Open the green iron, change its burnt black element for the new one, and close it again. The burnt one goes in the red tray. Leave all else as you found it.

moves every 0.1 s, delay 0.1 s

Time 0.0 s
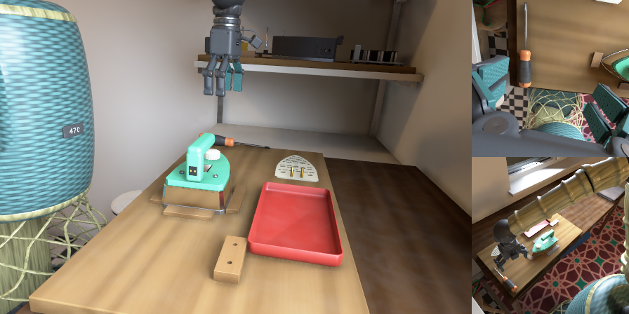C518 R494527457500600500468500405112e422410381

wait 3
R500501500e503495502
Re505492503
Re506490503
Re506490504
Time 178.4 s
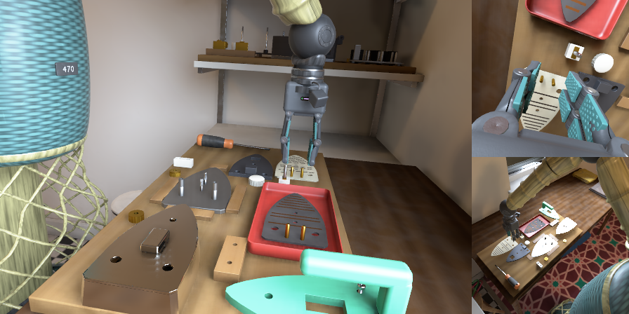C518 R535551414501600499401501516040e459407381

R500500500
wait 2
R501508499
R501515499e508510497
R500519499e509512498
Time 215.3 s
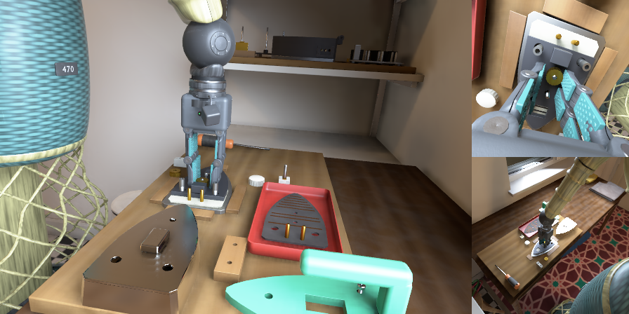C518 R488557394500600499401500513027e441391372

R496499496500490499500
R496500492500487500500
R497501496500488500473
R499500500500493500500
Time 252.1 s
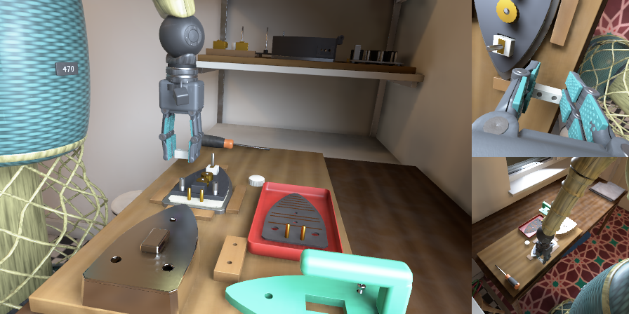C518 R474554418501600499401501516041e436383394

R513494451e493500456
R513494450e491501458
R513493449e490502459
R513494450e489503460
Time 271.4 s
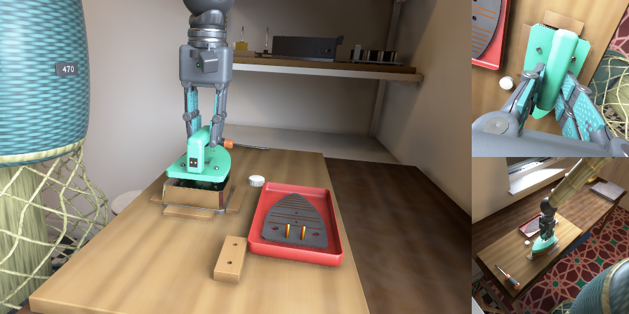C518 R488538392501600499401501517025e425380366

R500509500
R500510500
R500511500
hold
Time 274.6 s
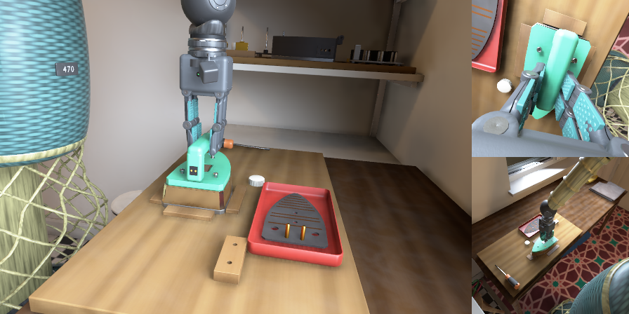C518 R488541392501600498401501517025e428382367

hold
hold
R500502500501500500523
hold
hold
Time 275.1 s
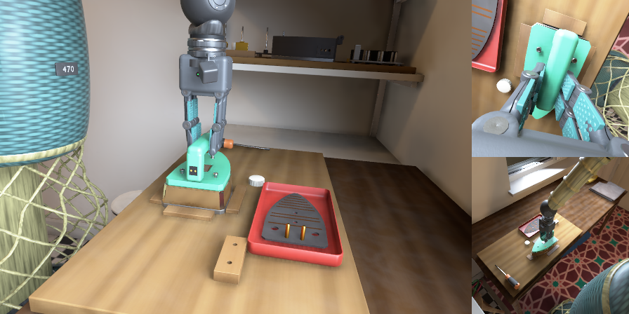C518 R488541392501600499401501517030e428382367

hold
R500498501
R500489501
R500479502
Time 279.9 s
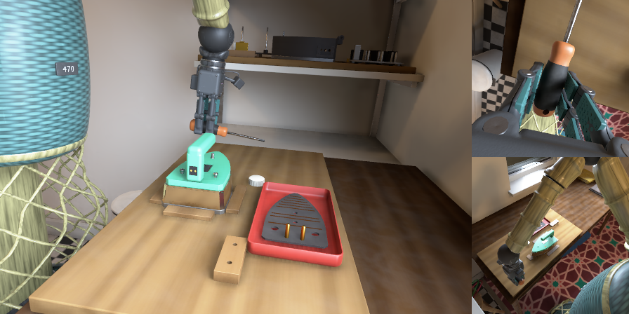C518 R481550463489599501488500401032e460408384

R471482465501501518500e498519439
R472483464501501518500e495519444
R472483464502501519500e492519447
R472482465502502519500e490518450
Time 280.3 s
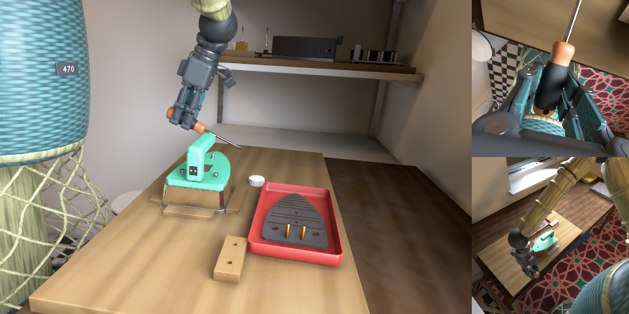C518 R469542447464593505487500401032e458415357

R473484467501501517500e490517457
R477488472501501515500e491515465
R484495480501501512500e495513477
R490499487500500508500e498510486
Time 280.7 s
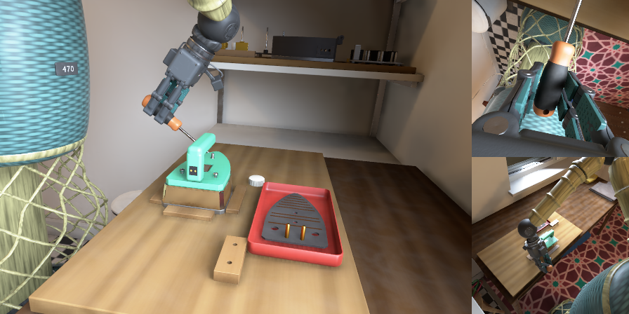C518 R458536434444582509484500401032e453421338

R495501494
hold
R499500500
hold
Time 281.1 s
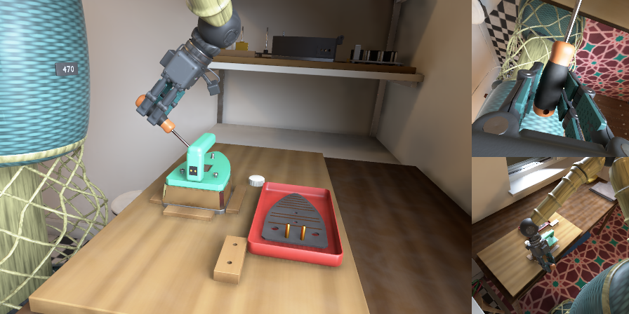C518 R456536432440579508484499401032e452424334

R500501500
R503506499
R507511499500500500506
R509510499
R509504498
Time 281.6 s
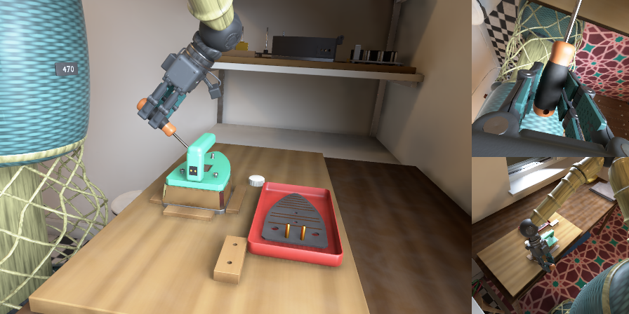C518 R457539431440579508484499401032e454425334

R508497498500500497500
R511494499499500493500
R514490498498501489500
R518487498498500487500e485478501
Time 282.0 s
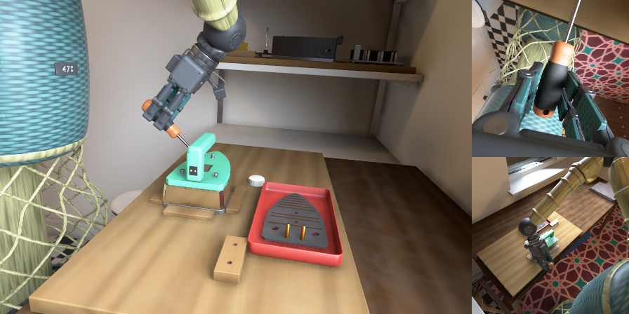C518 R460538431442581508485499401033e453424335

R521486497498500486500
R523486496498500485500
R525487497497500483500
R526489497497500483500
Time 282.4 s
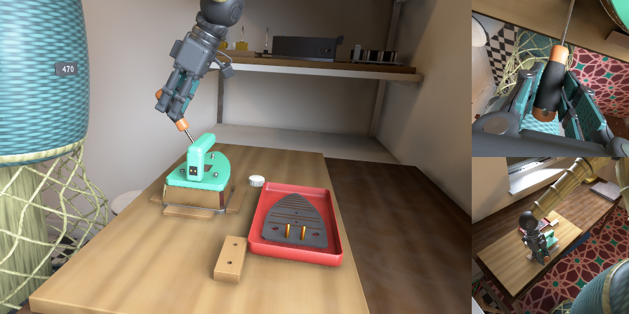C518 R468532430459591506485499401031e446414336

R527493496497500483500e485478509
R528495495498500483500
R526498495498500484500
R523500496498500486500
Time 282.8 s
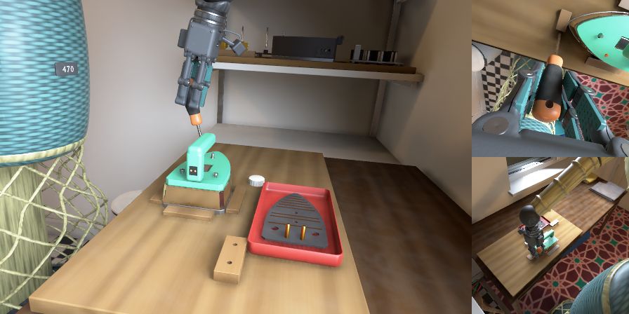C518 R479526428482598502484499401031e439403340

R520502497498500488500
R516504497498500491490
R508504498499500494500
hold
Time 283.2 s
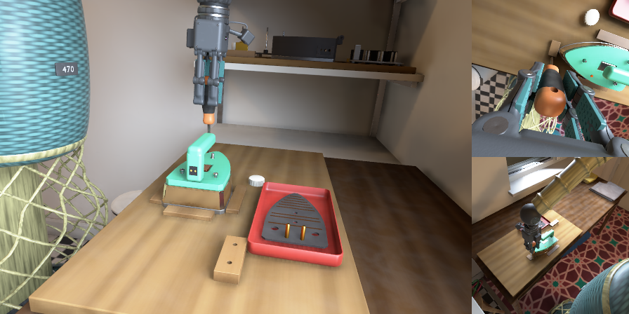C518 R486525427497600500484499401031e436397345

R501504500
hold
hold
hold
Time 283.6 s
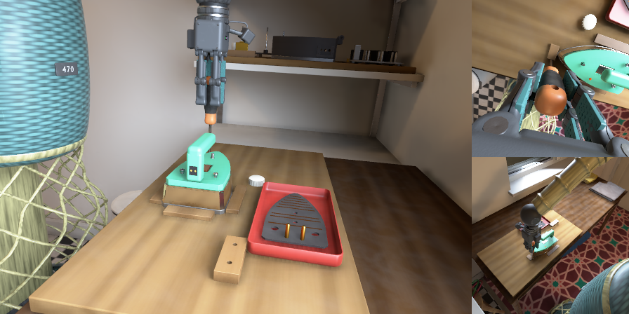C518 R487525427500600499484499401031e435396346

R500493499e497500495
R500481498500498500500e491497490
R499469493500489500500e484498481
R497465489500478500500e482504471
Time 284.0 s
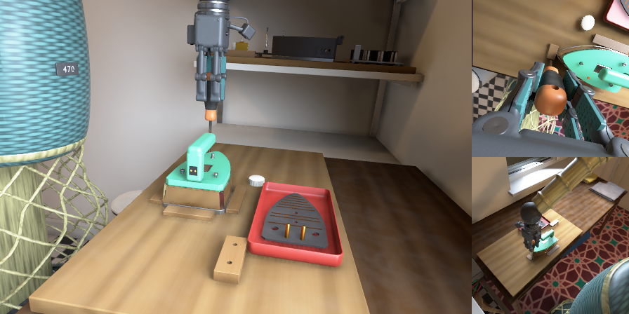C518 R488522426500600499486499401031e433396344

R496473482500466500500e485514461
R496484477500458500500e489522457
R496493475500454500500e492527457
R495496475500453500500e492529460
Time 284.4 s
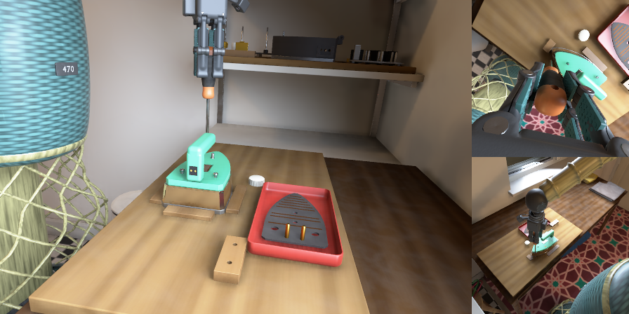C518 R486510419501600500533499406031e426401328

R495498475500452500500e491530462
R495499475499453500500e491529466
R495498475499453500500e490528469
R495498476499452501500e489527470
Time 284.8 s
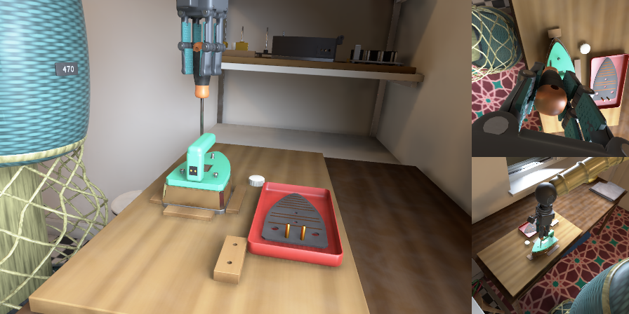C518 R484509408501600500587499451031e422414311

R495498475500453501500e487526472
R495499475500453500500e486525474
R495498475500452500500e485525476
R495499476499453500500e485524477
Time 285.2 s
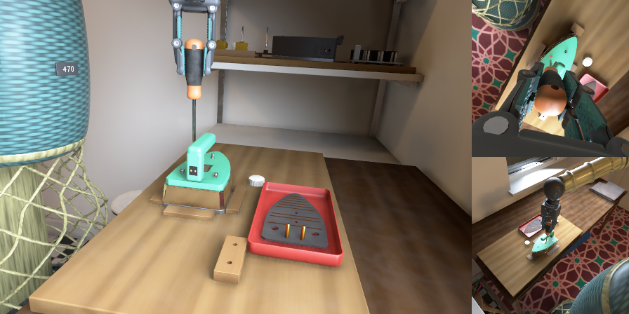C518 R482508397501600501598499520031e416425298

R495499477499456500500e486522480
R496501479499460500500e487519483
R497503485500469500500
R498504490500479500500
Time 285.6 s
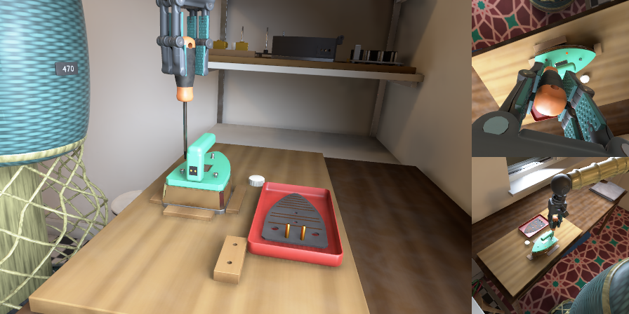C518 R479508387500600500564500577031e409435289

R499503495499489500500
hold
hold
hold
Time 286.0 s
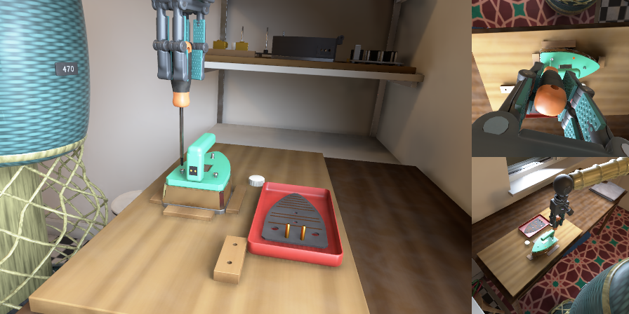C518 R479509384500600500548500588031e408438287

R499501502
R499502503
R500503502
R500504501
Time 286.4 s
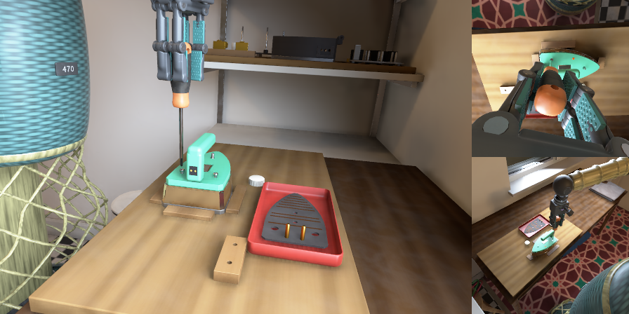C518 R479510384500600500548500588031e408438288

R500505500
R500506500
hold
R499503500500500501500
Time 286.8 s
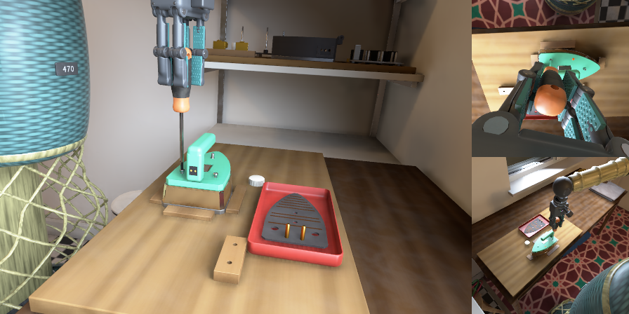C518 R479512384501600500548500588031e408438287

hold
hold
R500503501500522501505e501498502
R501503501500544501500
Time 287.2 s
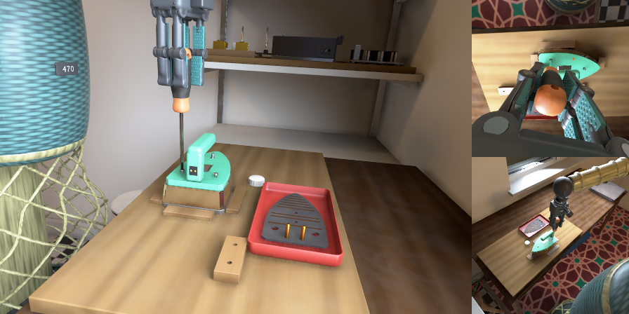C518 R479512384501600500552499586031e408438287

R501503501500552501500e499487506
R500503501500553500500
R500503501500553500500e498486506
R500503501500553500500
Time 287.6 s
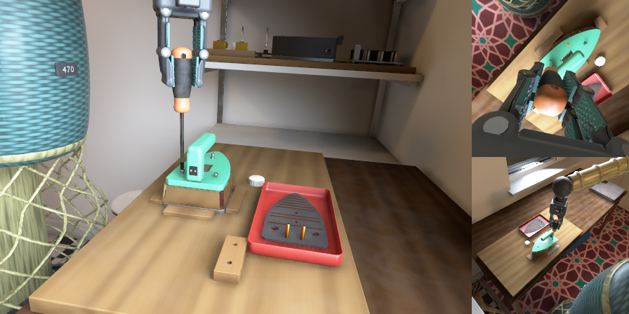C518 R479512384500600500597500525031e407433290

R500503501499553500500e499485508
R500503501499553500500
R500502501500553500500e497483509
R500502501500553500500
